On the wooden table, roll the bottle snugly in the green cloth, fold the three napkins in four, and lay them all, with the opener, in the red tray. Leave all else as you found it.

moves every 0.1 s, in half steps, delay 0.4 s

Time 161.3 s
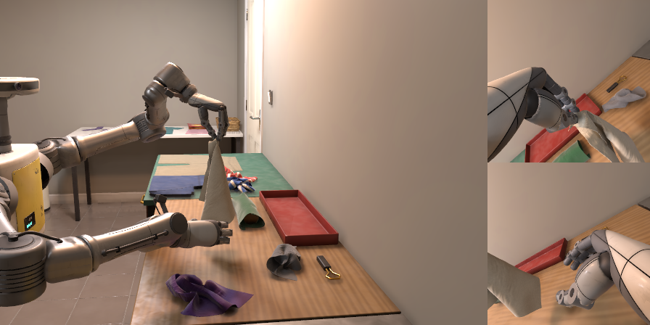C512 R476609546508534594600500491048t513519634i525583636m507583635r488584631e400583430 L478552599521598500402520506000t517457634i526445635m509447636r488449632e409554670

Lt504468484
R497498503 Lt504468484
Lt504468484
Lt504468485
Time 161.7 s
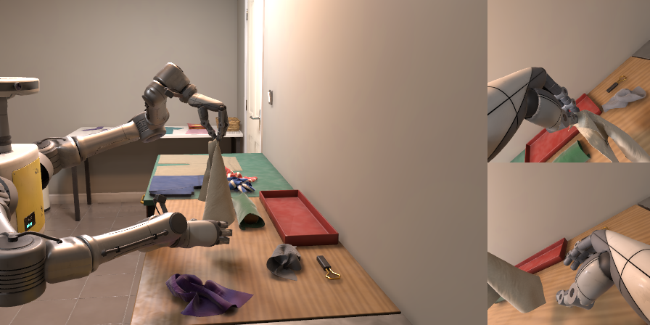C512 R476609546508534594600500491048t513519634i525583636m507583635r488584631e400583430 L478552599521598500402521506000t517457635i526445635m509447636r488449632e409554670

Lt504468485
Lt504468485
Lt504468484
Lt504468484
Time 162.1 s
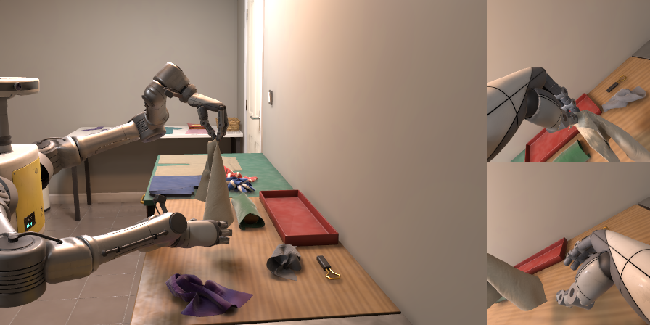C512 R476609546508534594600500491048t513519634i525583636m507583635r488584631e400584430 L478552599521598500402521506000t517457634i526445635m509447636r488449632e409554670

Lt504468484
Lt504468485
Lt504468485
Lt504468485
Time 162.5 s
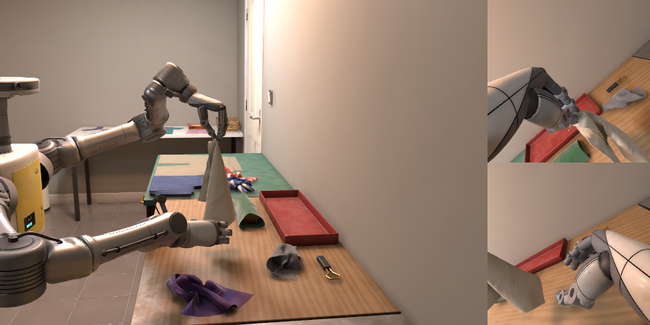C512 R476609546508534594600500491048t513519634i525583636m507583635r488584631e400584430 L478552599521598500402521506000t517457634i526445635m509447636r488449632e409554670

Lt504468484
Lt504468484
Lt504468484
Lt504468485
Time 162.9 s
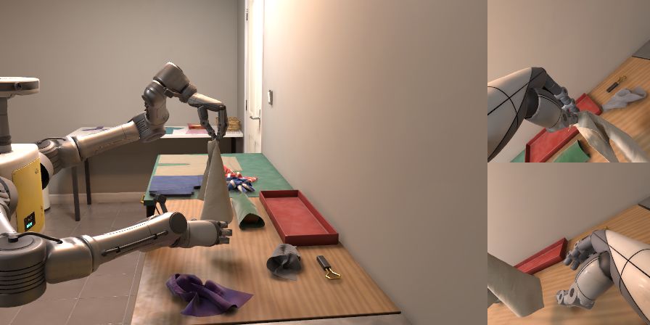C512 R476609546508534594600500491048t513519634i525583636m507583635r488584631e400584430 L478552599521598500402521506000t517457634i526445635m509447636r488449632e409554670

Lt504468485
Lt504468485
Lt504468484
Lt504468484
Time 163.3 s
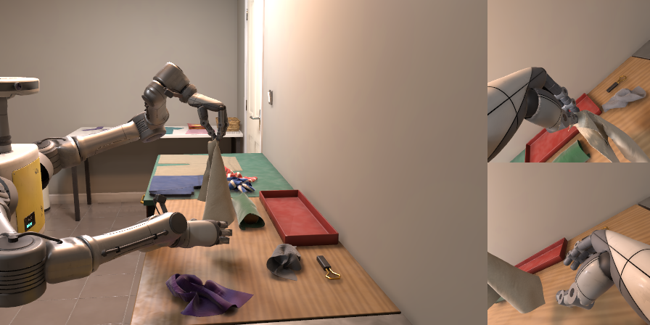C512 R476609546508534594600500491048t513519634i525583636m507583635r488584631e400584430 L478552599521598500402521506000t517457634i526445635m509447636r488449632e409554670

Lt504468484
Lt504468485
Lt504468485
Lt504468485
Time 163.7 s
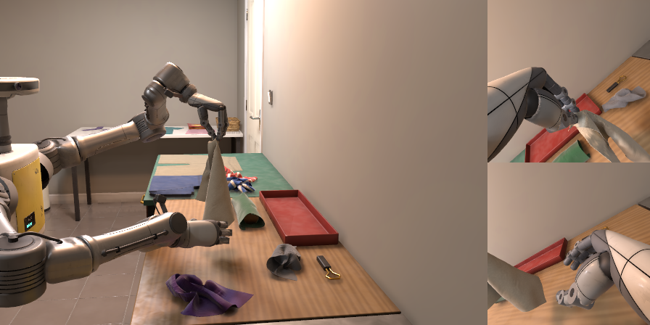C512 R476609546508534594600500491048t513519634i525583636m507583635r488584631e400584430 L478552599521598500402521506000t517457634i526445635m509447636r488449632e409554670

Lt504468484
Lt504468484
Lt504468484
Lt504468485
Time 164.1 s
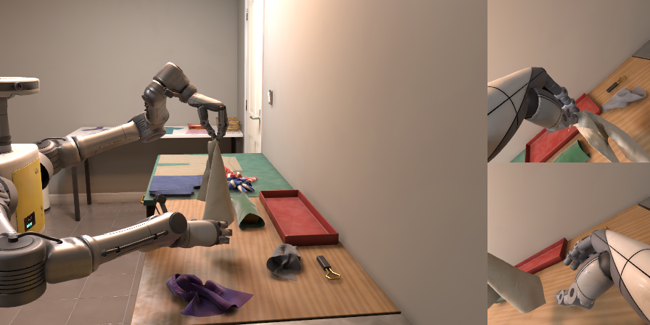C512 R476609546508534594600500491048t513519634i525583636m507583635r488584631e400584430 L478552599521598500402521506000t517457634i526445635m509447636r488449632e409554670

Lt504468485
Lt504468485
Lt504468484
Lt504468484
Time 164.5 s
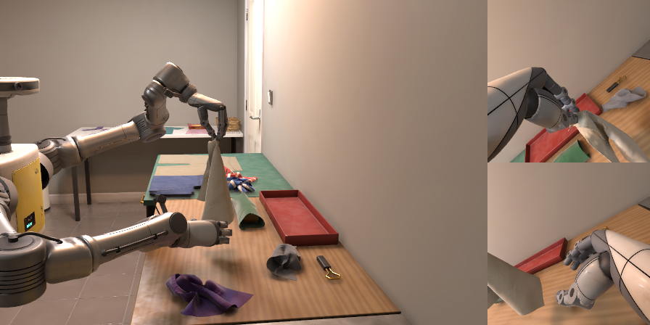C512 R476609546508534594600500491048t513519634i525583636m507583635r488584631e400584430 L478552599521598500402521506000t517457634i526445635m509447636r488449632e409554670

Lt504468484
Lt504468485
Lt504468485
Lt504468485
Lt504468484
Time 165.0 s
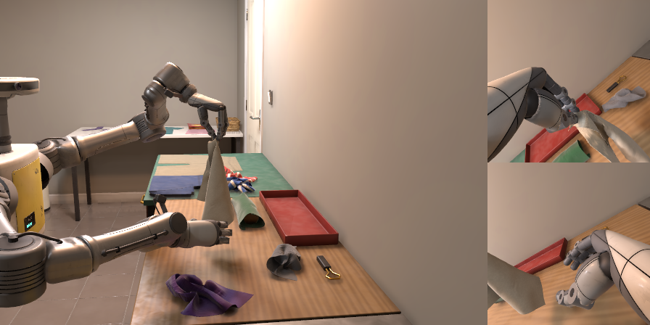C512 R476609546508534594600500491048t513519634i525583636m507583635r488584631e400584430 L478552599521598500402521506000t517457634i526445635m509447636r488449632e409554670

Lt504468484
Rt501503500i500498500m500498500r500498500 Lt504468484
R495496505500502500500i500499500m500499500r500496500 L500498502500496500500t504468485
R493494511500504500500t501509499i500496499m500498500 L500498502500492500500t504468485
R492494515500506498500t500501500i500498500r500499500 L500498500500488500500t504468485
R492492515500508498500t500502500i500498500r500499500 L500498500500486500500t504468485
R490490516500510498500t499497500m500498500 L500498498500484500500t504468485
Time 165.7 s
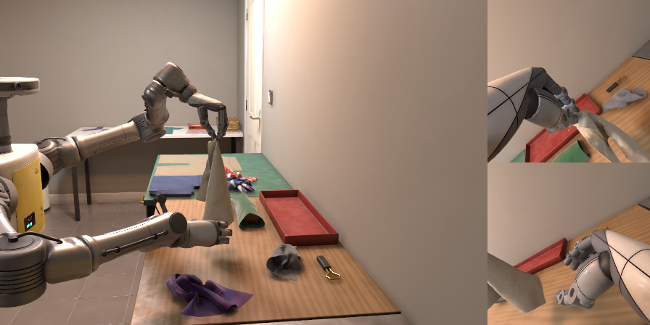C512 R476609546508534594600500491047t513520634i525583636m507583635r488583631e400584430 L478552599521598500402521506000t517457634i526445635m509447636r488449632e409554670

R489490520502512499500 L500498500500480500500t504468485
R488488522502512500500 L502496499500480498500t504468485
R488486522502514500500 L502496499500480498500t504468485e502476482
R488486522502514499500 L500498498500478500500t504468485e495464486
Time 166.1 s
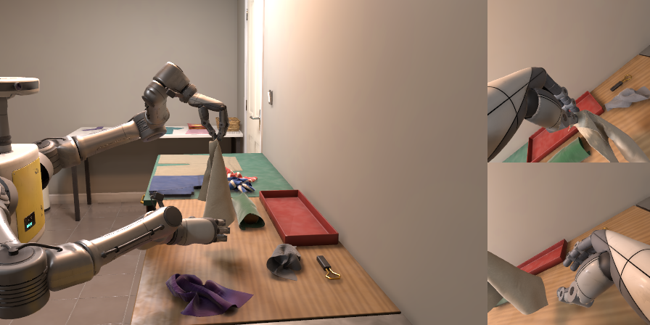C512 R475608549512534593599500487040t514524634i525580635m507581635r488580631e401590431 L479552598520598501402520498000t517457634i526445635m509448636r488449632e410552667

R488488524502512499500 L500496500500478500500t504468485e494460484
R488488524500512498500 L502496499500478500500t504468485e494460482
R490486522500514498500 L502498499500478500500t504468485e495462480
R490488522502514499500 L502498499500478500500t504468485e493462480
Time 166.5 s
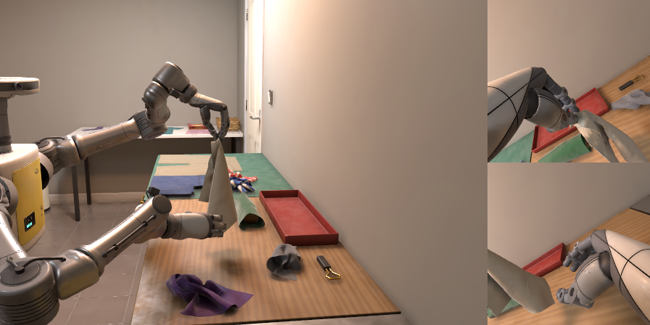C512 R474605553521532592598500478041t514522634i525579635m507579635r488579631e402599434 L480552598520598504404520483000t517457634i526445635m508448636r488449632e411549664

R488488524502512499500 L502496500500480500500t504468485e493464478
R488488524500512500500 L500496500500480498500t504468485e494464476
R488486524502514500500 L500496498500478498500t504468485e495464472
R488486522502514499500 L500496498500478500500t504468485e495466470
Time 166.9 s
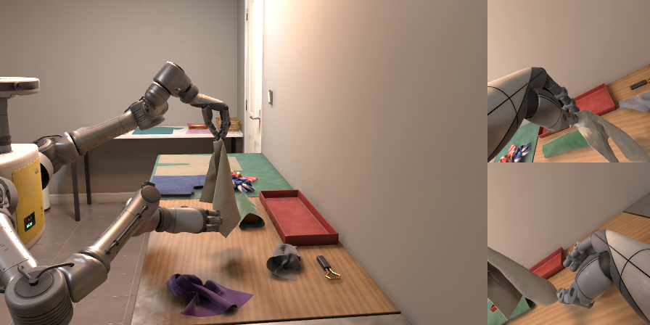C512 R472603557530531590595499468041t514522634i525579635m507579635r488579631e406605440 L481552597519598507408520467000t517457634i526445635m508448636r488449632e409540660

R488488522500512498500 L502496499500480500500t504468485e496468468
R488488522500512498500 L502498499500480500500t504468485e494468466
R487488528502512500500e531496543 L502498499500478500500t504468485e495470464
R479488544e554402532 L500496498500480500500t504468485e495472464
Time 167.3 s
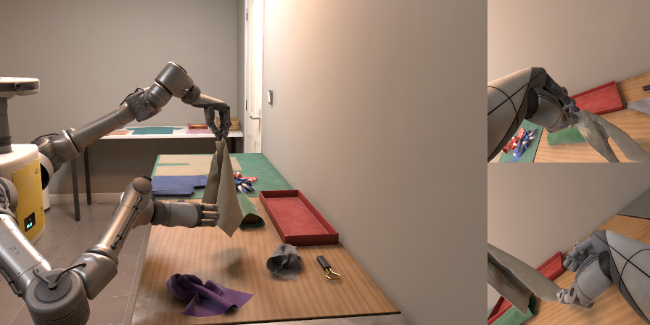C512 R471601562539529587591500459041t514522634i525579635m507579635r488579631e411610447 L481552597518598511414521453000t517457634i526445635m508448636r488449632e407531655

R484490531500508500500e562304517 L500496498500482500500t504468485e496476466
R497488503500514498500e541316516 L500496502500482498500t504468485e498482467
R500488498500514500500e524394527 L500496500500484498500t504468485e500486467
R496490509500510502500e518456533 L501498496500486500500t504468485
